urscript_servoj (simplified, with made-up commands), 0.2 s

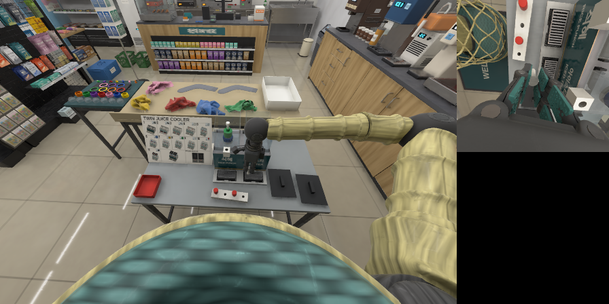R joints 89 45 82 131 -96 -84 10, 527 -86 228, 0 0 -100, 97 -22 0, 15. Torso joints 695. Base. Head 1 50. Camera 127 1 819, 64 2 -77, 3 -100 0
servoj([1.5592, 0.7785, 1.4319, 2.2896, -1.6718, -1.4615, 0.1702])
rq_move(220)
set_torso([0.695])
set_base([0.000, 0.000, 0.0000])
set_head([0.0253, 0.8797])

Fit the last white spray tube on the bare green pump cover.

servoj([1.6257, 0.7863, 1.4813, 2.2542, -1.5703, -1.5038, 0.1197])
rq_move(238)
set_torso([0.693])
set_base([0.000, 0.000, -0.0003])
